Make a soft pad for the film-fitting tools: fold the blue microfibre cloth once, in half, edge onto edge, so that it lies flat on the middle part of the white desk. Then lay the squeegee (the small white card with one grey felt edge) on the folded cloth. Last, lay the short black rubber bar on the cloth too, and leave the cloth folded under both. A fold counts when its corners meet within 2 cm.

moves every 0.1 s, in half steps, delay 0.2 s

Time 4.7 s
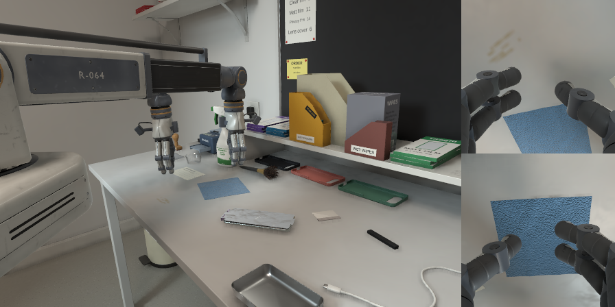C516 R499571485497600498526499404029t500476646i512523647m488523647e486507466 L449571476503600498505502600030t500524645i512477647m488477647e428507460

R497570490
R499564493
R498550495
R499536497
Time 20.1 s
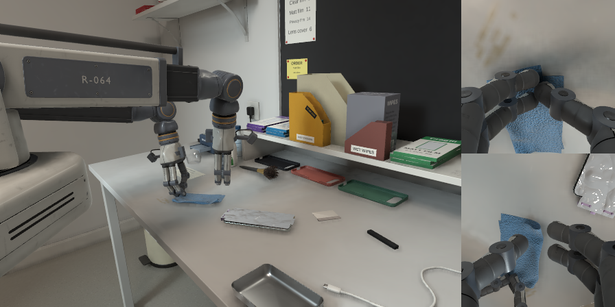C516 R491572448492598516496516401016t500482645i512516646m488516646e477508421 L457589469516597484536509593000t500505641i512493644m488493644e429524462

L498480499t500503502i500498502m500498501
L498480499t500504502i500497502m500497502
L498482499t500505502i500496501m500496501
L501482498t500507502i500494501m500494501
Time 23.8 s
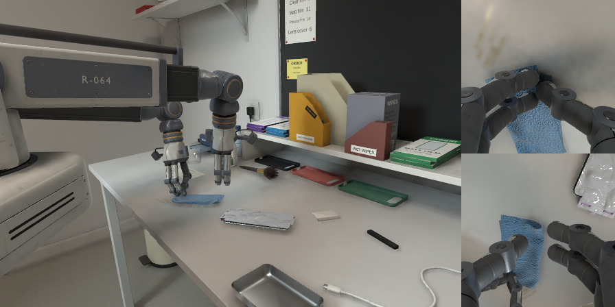C516 R491572448492598516496516401016t500483645i512516646m488516646e477508421 L457589470510597476540518590000t500507643i512492644m488493645e433525467

hold
Lt500498500
Lm500502500
hold
Lm500503499
Lt500498500i500502501
Lt500496498i500504500m500505498
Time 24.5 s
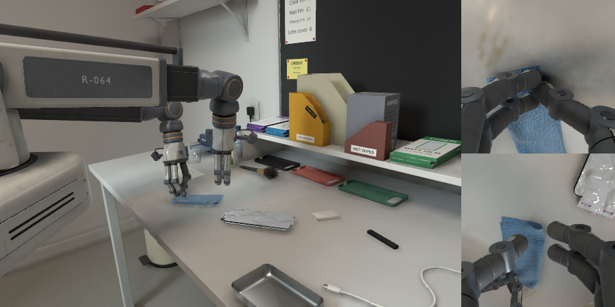C516 R491572448492598516496516401016t500482645i512516646m488516646e477508421 L457589470510596475540519589000t500504642i512494643m488495645e433525468

L496498498501500498500t500490495i500509497m500509496
L496490498503500497500t500488493i500510496m500511495
L498486499505500498500t500494496i500505498m500505497
L498484499505500498500t500504501i500496501m500496501
L496484498509500495500t500514504i500488503m500488503
L497478497513500494500i500488503m500488503
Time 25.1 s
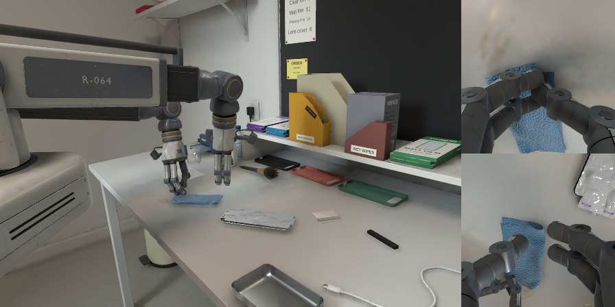C516 R491572448492598516496516401016t500482645i512516646m488516646e477508421 L457588470511597477541517590000t500503642i512496643m488497644e432524466

L498468495516500493500t500511503
L500460496514500493500
L498470499509500495500m500498500
L498488499
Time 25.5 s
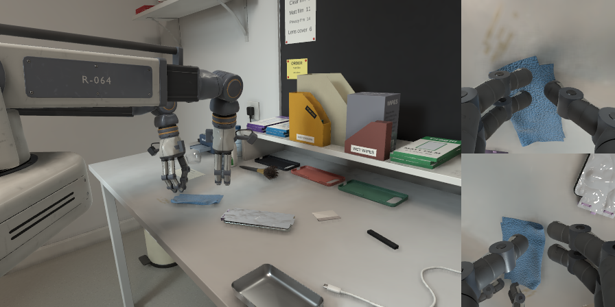C516 R491572448492598516496516401016t500482645i512516646m488516646e477508421 L457583470514598485541508591012t500515645i512486646m488486647e430519461

hold
hold
hold
L494514493499490502500t500499500
L491528490497482501500t500496499i500503499m500503499
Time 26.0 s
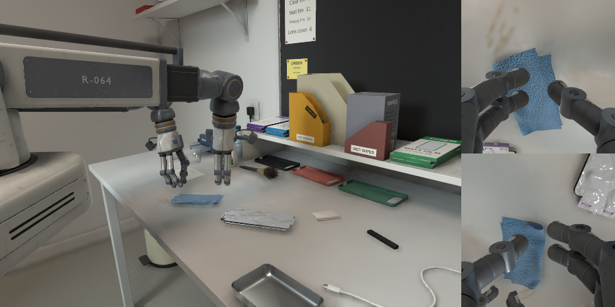C516 R491572448492598516496516401016t500482645i512516646m488516646e477508421 L457580470516598489541503591016t500517646i512484647m488484647e428516459

L494532493497488501500t500498500i500502500m500502500
L496528498498496499500t500496499i500503499m500504499
L500522500t500501500i500499500m500499500
L498518499t500501500i500500501m500500501
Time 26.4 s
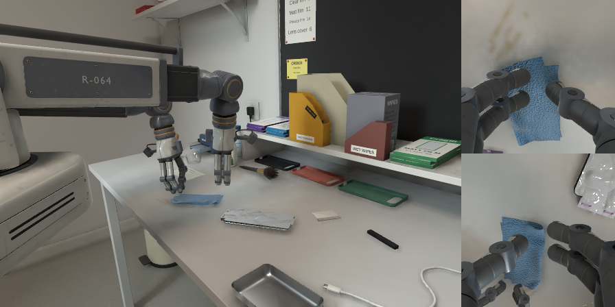C516 R491572448492598516496516401016t500482645i512516646m488516646e477508421 L456585468516598489534505594012t500515645i512486646m488486646e427521458

Li500500501m500499501
L498506499
Li500499501
hold
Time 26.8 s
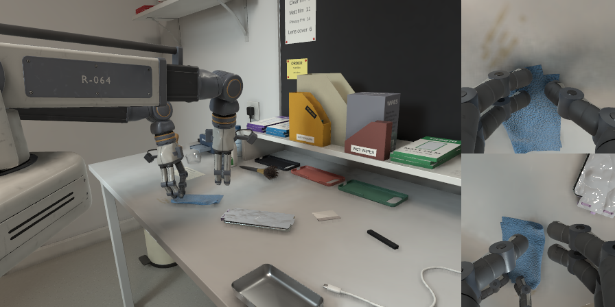C516 R491572448492598516496516401016t500483645i512516646m488516646e477508421 L456588468517598489533505594011t500515645i512487646m488486647e427524458

L498506499500500500500t500498501i500501501m500502500
L498506499497500501500t500498500i500501500m500504499
L497506501492500503500t500497499i500502500m500505498
L498508499490500504500t500496498i500503499
L498506499490500503500t500497499m500503499
Li500502500
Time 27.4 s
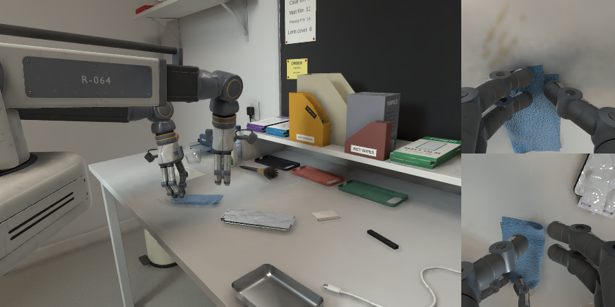C516 R491572448492598516496516401016t500482645i512516646m488516646e477508421 L456588469516598486533508594007t500513645i512488646m488489646e428524460

hold
hold
L499504497495500502500t500499500i500501500m500501500
L498504499492500503500i500502500m500502500
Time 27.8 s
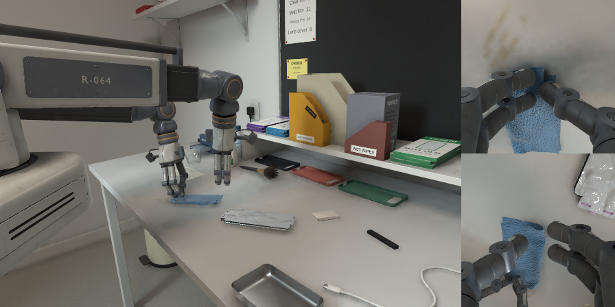C516 R491572448492598516496516401016t500482645i512516646m488516646e477508421 L456589469515597482533512594002t500510643i512489645m488491645e429524462

L498506499492500503500t500498500
L498506499493500501500i500502500
L498504499495500502500i500502500m500501499
L498504499i500502500m500502499
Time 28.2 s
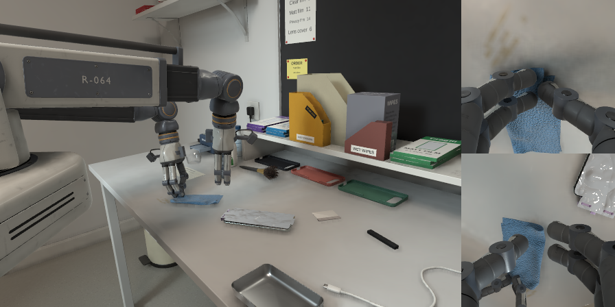C516 R491572448492598516496516401016t500482645i512516646m488516646e477508421 L456589469513597478533516593000t500508643i512490645m488493645e430525465

hold
L499504497498500499500m500501500
hold
Li500502500
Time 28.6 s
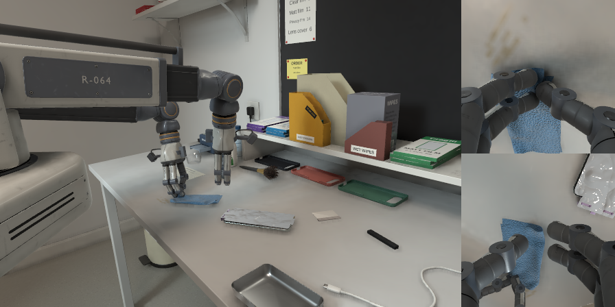C516 R491572448492598516496516401016t500482645i512516646m488516646e477508421 L456589469512596476532519593000t500507643i512491645m488494645e431525466

Lt500499500i500503500m500501500
L498506499t500498500m500502500
Lm500502499
Lt500498499i500503499m500502499
Lt500498499i500504499m500502499
hold
L498506499500500500500
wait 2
L497498501
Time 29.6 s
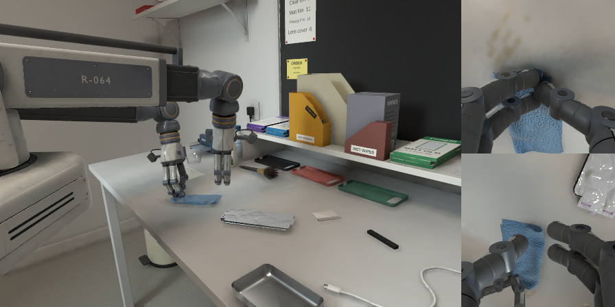C516 R491572448492598516496516401016t500482645i512516646m488516646e477508421 L456589468512596475532520593000t500505642i512493644m488496644e431525466

L497490501503502499500
L501482503508502497500
L504478502508500497500t500499500i500501500m500501500
L500486500505500498500t500502501i500499501m500499501
L500494500t500502502m500498501
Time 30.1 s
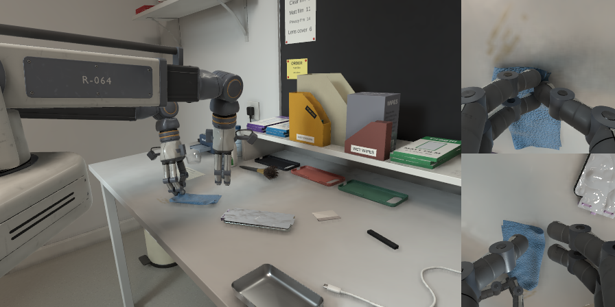C516 R491572448492598516496516401016t500482645i512516646m488516646e477508421 L456587469513597478533517593000t500505642i512494644m488496644e430524465

Lm500499501
Lt500501501
Lt500499500i500501500m500501500
Lt500498499i500502499m500502499
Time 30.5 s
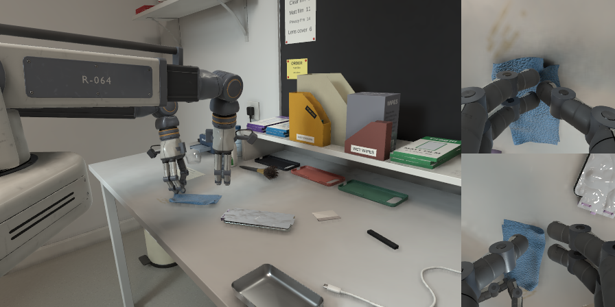C516 R491572448492598516496516401016t500482645i512516646m488516646e477508421 L457586469513597480533515593000t500507644i512493645m488495646e430522464

L497492497502498501500
L491470490512490503500t500502500i500498500m500498500
L483448482521484502500t500507501i500493501m500492501
L473444472524484503500t500510502i500490502m500489502
L468456468524484505500
L479474478514490503500t500505501
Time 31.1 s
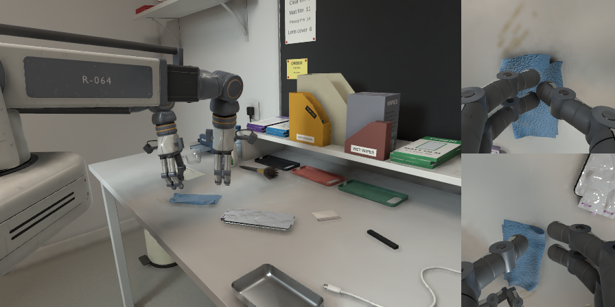C516 R491572448492598516496516401016t500482645i512516646m488516646e477508421 L455580467513598488527508596000t500508644i512492645m488493645e428516458

hold
L500498500500500500500m500499500
hold
hold
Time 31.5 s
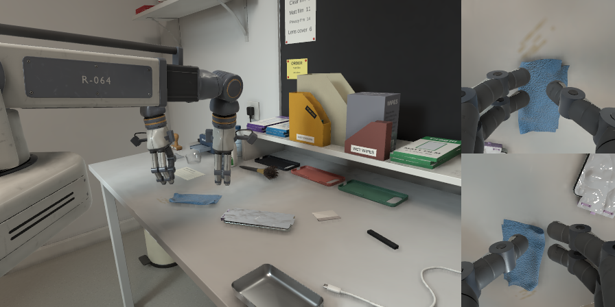C516 R491572448492598516496516401016t500482645i512516646m488516646e477508421 L451575464511599500519498598014t500516646i512485647m488485647e424511447

hold
Rt500497502i500504502m500504502
Rt500482506i500518505m500519505
Rt500465505i500537504m500537504
Rt500451500i500545500m500545500
Rt500458495i500542496m500541496
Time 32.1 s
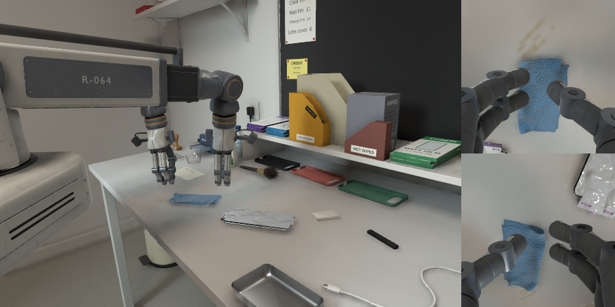C516 R491572448492598516496516401025t500478647i512521648m488521648e477508421 L451575464511599500520498598015t500517646i512485647m488484647e425511448

Ri500527495m500527495
Rt500488496
Ri500505498
hold
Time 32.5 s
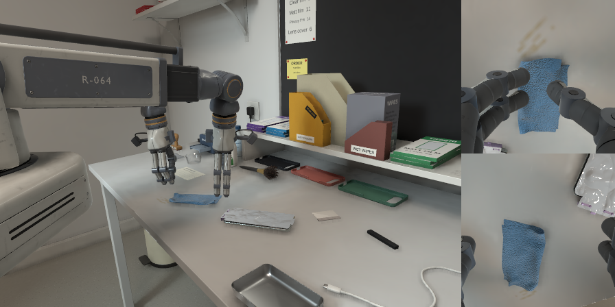C516 R491572448492598516496516401122t500429647i512569648m488568648e477508421 L451575464511599500520498598015t500517646i512485647m488484647e425511448

Rt500501500i500499500m500499500 L498496499
R518498492498498499500t500510500i500490500m500490500 L490482503501498503500
R545498484497496497500t500512500i500488500m500488500 L481460510502494505500
R568498476495494496500t500511500i500489500m500489500 L466446521501490507500
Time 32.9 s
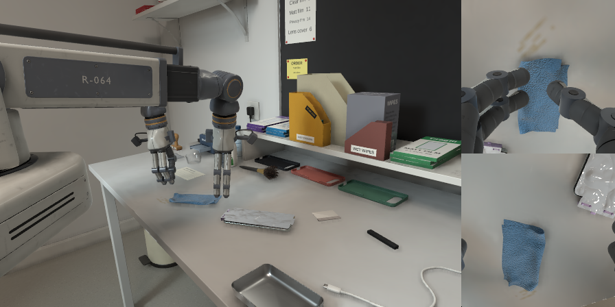C516 R491572448492598516496516401126t500425646i512573647m488573647e477508421 L451575464511599500520498598015t500517646i512485647m488484647e425511448

R581498470493492497500t500508499i500489499m500490499 L450446532500490511500
R587498471493490495500t500507500i500489500m500489500 L446454537502490512500
R590498470493490495500t500506500i500489500m500489500 L450466532503490510500
R589498467493492495500t500506500i500488499m500488500 L466478521
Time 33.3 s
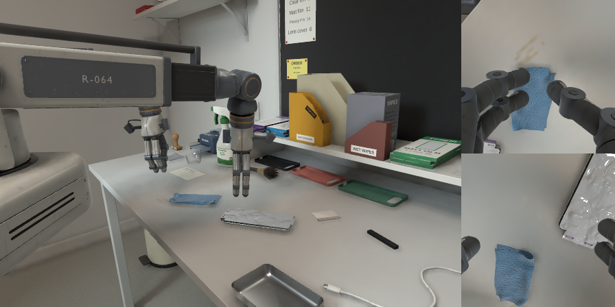C516 R504572443493599512500512401104t500438646i512559647m488559647e489508421 L444565468506600501514498599015t500517646i512485647m488484647e421503451

R589500467493492495500t500507500i500488495m500489496 L486490507499498502500
R589500467493492495500t500508500i500488491m500489492 L496496500
R590500470493492495500t500508500i500493494m500491490
R588502469494492493500t500509497i500495493m500495493
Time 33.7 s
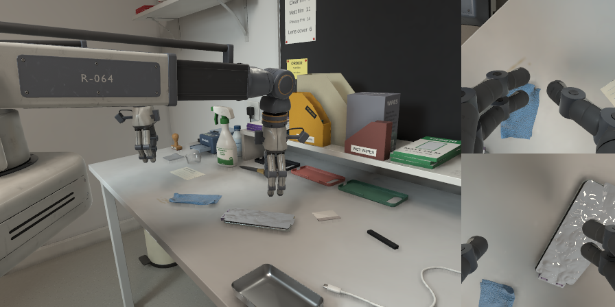C516 R524572436495600507507507401082t500446646i512545645m488545646e506509419 L437561473501600502509498600015t500517646i512485647m488484647e418499454

R586506468496492494500t500509494i500497495m500496494
R576516472496492494500t500509490
R561524477495494496500t500505494
R536520486497496497500t500504494i500500499m500500499
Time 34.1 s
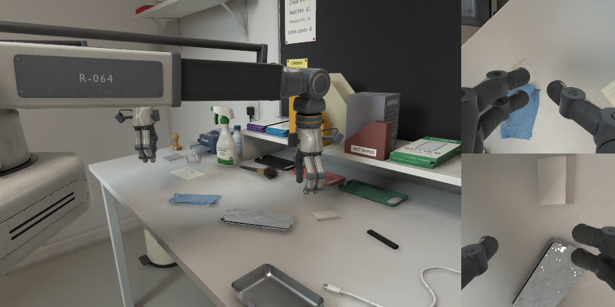C516 R544574429498600502514503401062t500457643i512535637m488536636e523510416 L437561473501600502509498600015t500517646i512485647m488484647e418499454

R513506494t500503496
Rt500502501i500497499m500497499
Rt500499501i500500499m500501500
Rt500499500m500501500
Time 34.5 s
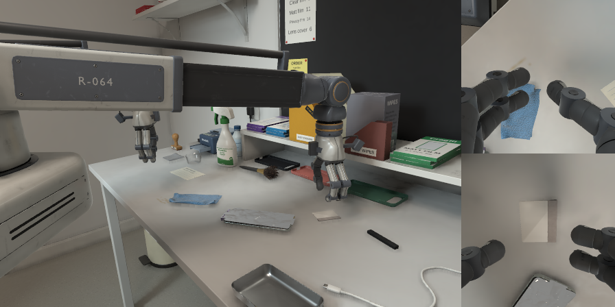C516 R553578426499600500517500401053t500464635i512535634m488534634e531514415 L437561473501600502509498600015t500517646i512485647m488484647e418499454

Rt500501497i500501500
R498506499t500501497
R498530499498502499500
R496550498
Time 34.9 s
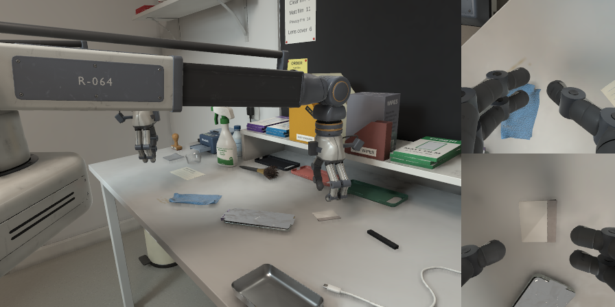C516 R553578426500600500517500401053t500464635i512534634m488534634e530513415 L437561473501600502509498600015t500517646i512485647m488484647e418499454

R496556500500502500500
R497552501
R498538499501502498500
R498524499
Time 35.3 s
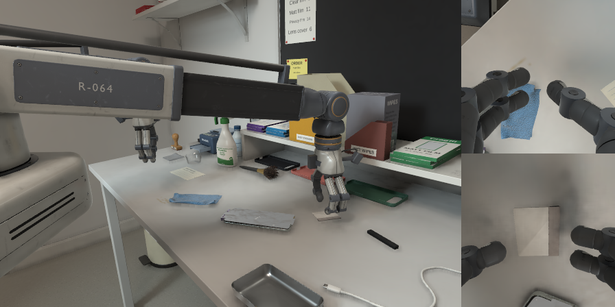C516 R553588426500600499516499401053t500465633i512534634m488535634e530522416 L437561473501600502509498600015t500517646i512485647m488484647e418499454

R498514499
Rm500500501
hold
Rt500500502i500500502
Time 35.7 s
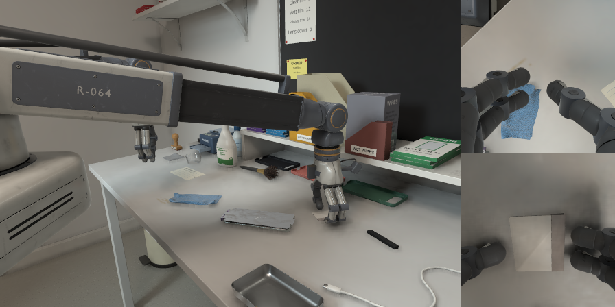C516 R553592426501600500515500401053t500464632i512534633m488535633e530526416 L437560473501600502509498600015t500517646i512485647m488484647e418499454

Rm500500502
R498510499i500501502
Rt500506498i500495498m500494498
R498510499
hold
Rt500502499i500496499m500496499
Ri500495500m500495500
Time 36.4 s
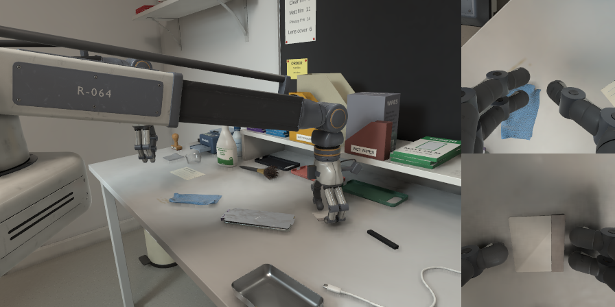C516 R553593426501600499515499401046t500468630i512532632m488531631e530526416 L437561473501600502509498600015t500517646i512485647m488484647e418499454

Ri500495500m500495500
Rt500507500i500495500m500495500
Rt500506500i500495500m500496500
Rt500500501i500500501m500500501
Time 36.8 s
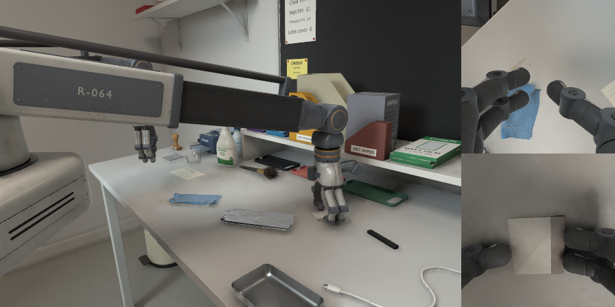C516 R553593426501600499515499401040t500470629i512527630m488527630e530526416 L437560473501600502509498600015t500517646i512485647m488484647e418499454

Rt500501499i500499500m500499500
Rt500502498i500498499m500497499
hold
R498498499t500503499
R498490499m500498500
